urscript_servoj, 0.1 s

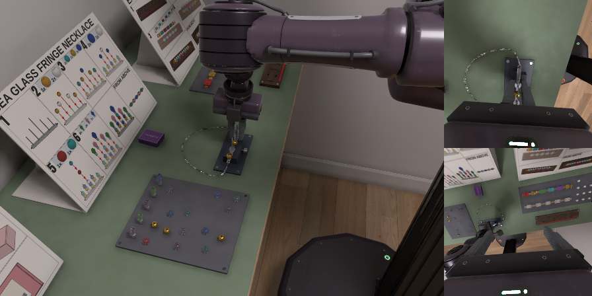R joints 135 22 -129 85 -75 42 144, 540 -166 360, 0 0 -100, 0 -100 0, 110. L joints 86 10 -114 87 -65 -2 82, 440 10 39, 0 0 -100, -100 -9 0, 13. Torso joints 779. Camera 206 757 724, 25 -68 -68, -94 -35 1
servoj([2.3589, 0.3817, -2.2548, 1.4864, -1.3160, 0.7392, 2.5171]) # right
rq_move(0) # right
servoj([1.5084, 0.1786, -1.9971, 1.5242, -1.1275, -0.0413, 1.4356]) # left
rq_move(224) # left
set_torso([0.779])

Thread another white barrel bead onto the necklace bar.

servoj([1.5087, 0.1794, -1.9971, 1.5256, -1.1260, -0.0430, 1.4350]) # left
rq_move(189) # left
